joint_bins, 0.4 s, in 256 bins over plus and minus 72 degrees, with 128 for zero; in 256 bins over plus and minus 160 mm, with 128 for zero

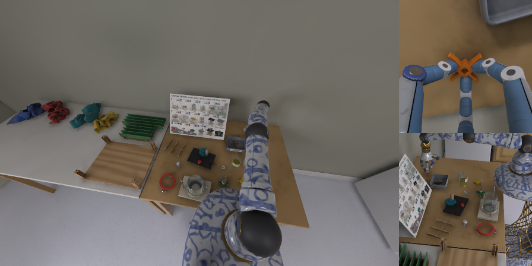R joints 4 82 -35 34 38 70 -66, 692 -149 39, 0 1 -100, 75 67 1, 19, tips 0 -20 145, 16 9 145, -12 8 144. Torso joints 593. Base. Camera 16 159 812, 63 7 -77, 11 -99 0

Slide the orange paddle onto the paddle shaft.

113 105 129 175 128 110 117 8 128 128 128 128 128 128 128 128 128 128 128 128 128
